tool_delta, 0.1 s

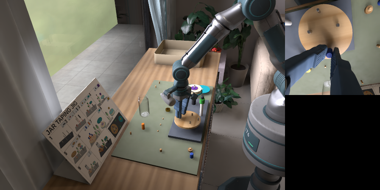R 123 756 905, -2 100 -1, -74 -3 -67, 14. Base. Camera 856, -4 57 82, 100 8 0

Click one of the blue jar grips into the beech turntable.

R500500507500500500493 B500500500
